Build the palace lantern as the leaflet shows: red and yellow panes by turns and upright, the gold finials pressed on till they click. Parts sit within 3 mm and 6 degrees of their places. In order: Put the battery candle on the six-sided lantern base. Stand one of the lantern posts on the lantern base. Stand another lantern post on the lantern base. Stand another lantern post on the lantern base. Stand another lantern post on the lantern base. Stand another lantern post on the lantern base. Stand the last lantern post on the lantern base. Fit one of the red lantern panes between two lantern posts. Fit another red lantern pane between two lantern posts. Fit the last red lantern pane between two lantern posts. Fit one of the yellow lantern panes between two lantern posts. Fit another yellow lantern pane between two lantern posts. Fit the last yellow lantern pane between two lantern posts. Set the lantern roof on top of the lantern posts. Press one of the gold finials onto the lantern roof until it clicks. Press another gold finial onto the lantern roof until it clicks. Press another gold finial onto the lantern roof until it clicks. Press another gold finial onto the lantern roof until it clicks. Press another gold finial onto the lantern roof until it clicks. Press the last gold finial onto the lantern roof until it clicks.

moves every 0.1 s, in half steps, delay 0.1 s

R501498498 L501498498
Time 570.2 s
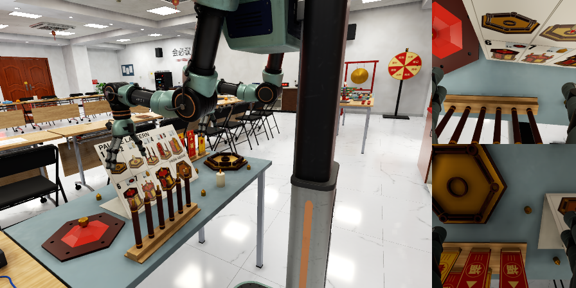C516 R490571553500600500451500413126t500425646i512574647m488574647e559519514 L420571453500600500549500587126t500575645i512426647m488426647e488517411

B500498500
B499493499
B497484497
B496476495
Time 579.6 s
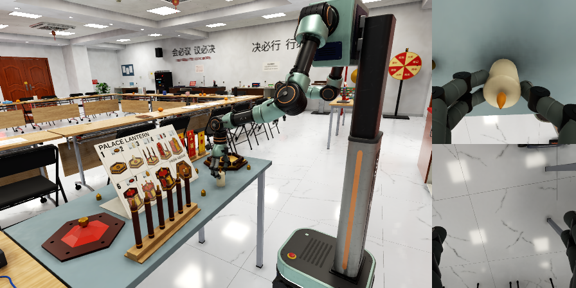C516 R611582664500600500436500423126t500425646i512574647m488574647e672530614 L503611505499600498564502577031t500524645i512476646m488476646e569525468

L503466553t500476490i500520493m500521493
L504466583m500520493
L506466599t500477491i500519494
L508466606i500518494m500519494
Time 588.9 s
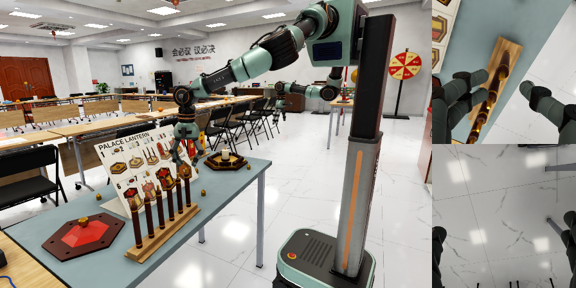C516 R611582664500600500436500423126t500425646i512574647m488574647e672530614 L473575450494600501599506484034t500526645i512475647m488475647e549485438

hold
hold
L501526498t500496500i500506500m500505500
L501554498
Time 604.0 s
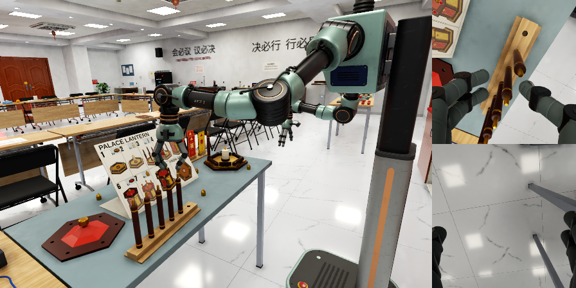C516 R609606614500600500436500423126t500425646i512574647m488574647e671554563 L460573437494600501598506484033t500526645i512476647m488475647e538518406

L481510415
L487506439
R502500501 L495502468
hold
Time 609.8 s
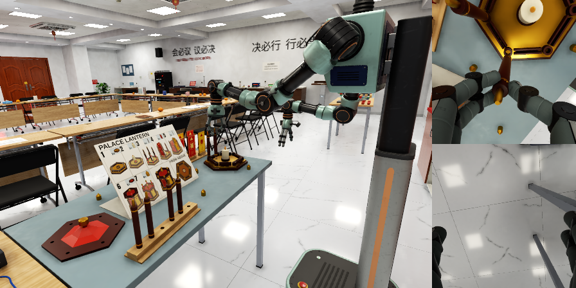C516 R610606615500600500436500423126t500425646i512574647m488574647e671554563 L499573554494600501598506484006t500511643i512488645m488489645e557528496

L503512499
hold
hold
hold
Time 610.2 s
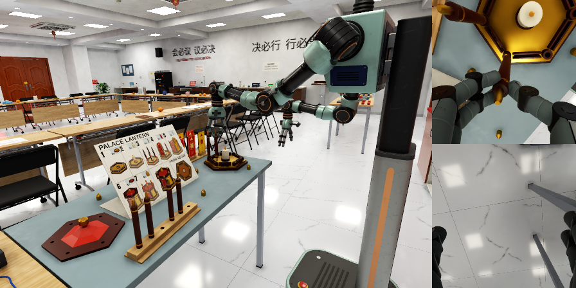C516 R610606614500600500436500423126t500425646i512574647m488574647e671554563 L500576555494600501598507484006t500511643i512488645m488489645e558528497

hold
hold
L500498496
L498498495
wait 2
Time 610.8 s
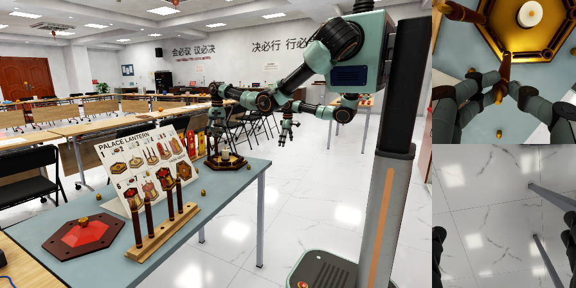C516 R610606614500600500436500423126t500425646i512574647m488574647e671554563 L499576555494600501598506484006t500511643i512488645m488489645e558528497

hold
L503500497501500503500
L504504495500500504500
L504506495500500504500
L501502496
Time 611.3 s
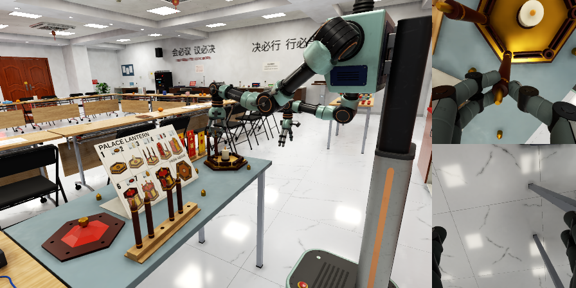C516 R610606614500600500436500423126t500425646i512574647m488574647e671554563 L500577555492600501598508484006t500511643i512488645m488489645e559529496

L501504498
L501508498
L501510498
L501514496
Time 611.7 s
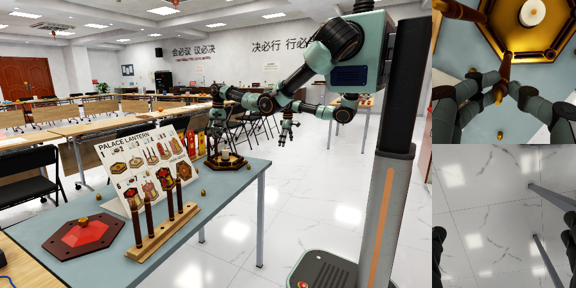C516 R610606614500600500436500423126t500425646i512574647m488574647e671554563 L500578555491600501598509484006t500511643i512488645m488489645e559530496

L501518496
L501520496
L501512498
hold
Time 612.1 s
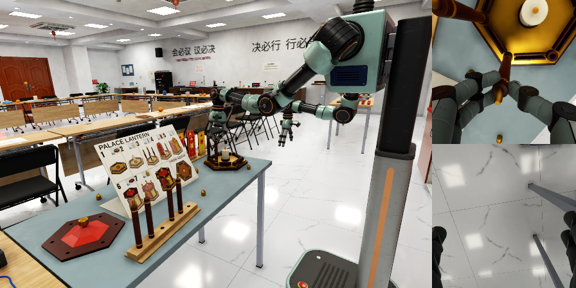C516 R610606614500600500436500423126t500425646i512574647m488574647e671554563 L500581555491600501598509484006t500511643i512488645m488489645e559530496

hold
Lt500485493i500514494m500513494
L501498496t500495498i500505498m500505498
Lt500501500i500499500m500499500
Lt500502500i500498500m500498500
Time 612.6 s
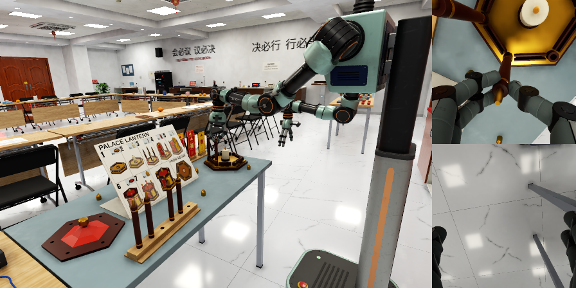C516 R610606614500600500436500423126t500425646i512574647m488574647e671554563 L500582555491600501598509484006t500512644i512488645m488489645e559530496

L501498498t500503500i500497500m500497500
L501494498t500504500i500496500m500496500
L501474498t500509501i500492501m500491501
L501452498m500491501
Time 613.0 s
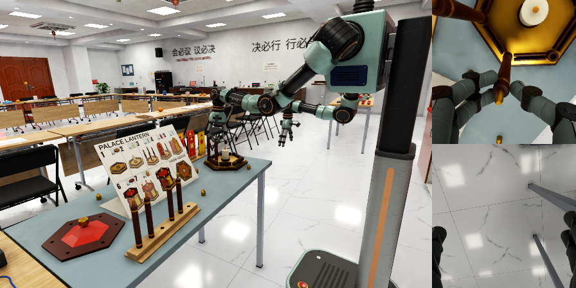C516 R610606614500600500436500423126t500425646i512574647m488574647e671554563 L500582555491600501598509484013t500516644i512485645m488486646e559530496

L501440498m500494501
L500444494t500503501
L495460481501504498500
L483474461501510498500i500499500
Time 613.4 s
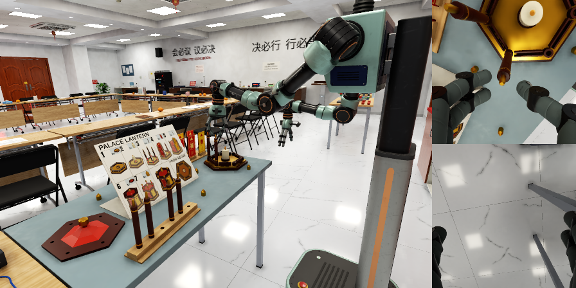C516 R610606614500600500436500423126t500425646i512574647m488574647e671554563 L500572554491600501598509484028t500523645i512478646m488478647e559529497

L469492432501518498500
L458500409503524497500
L455506395503526499500
L457506391503528499500
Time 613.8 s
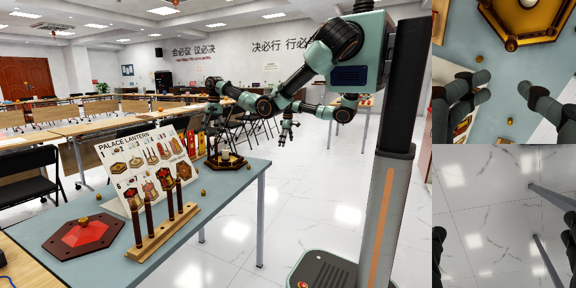C516 R610606615500600500436500423126t500425646i512574647m488574647e671554563 L494570543493600503596508473029t500524645i512477646m488478647e555533489

L460508392502528501500
L462506393502528501500
L465506392502528501500
L467502391500528500500
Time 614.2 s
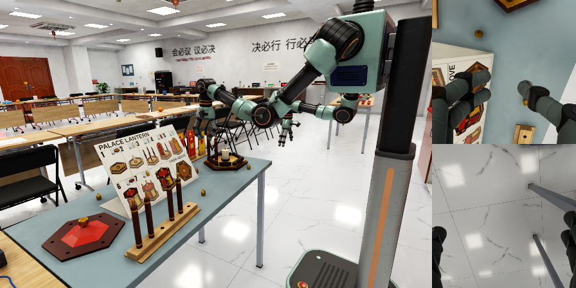C516 R610606614500600500436500423126t500425646i512574647m488574647e671554563 L486571521493600506589509455030t500524645i512477646m488478647e549539471

L469500391499528502500
L472498390499528502500
L474498389499528502500
L476496390497528501500
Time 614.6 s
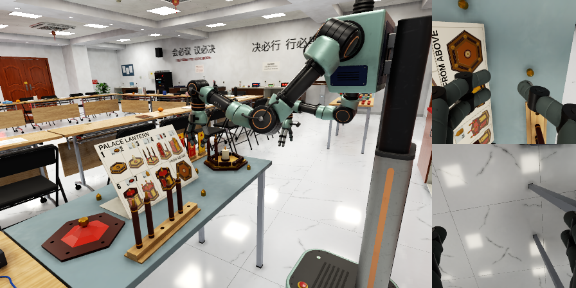C516 R610606614500600500436500423126t500425646i512574647m488574647e671554563 L479572499494599508578510438030t500524645i512477646m488478647e544540450

L478494391497528501500
L477494388497530501500
L481492389497528501500
L483492395498526499500
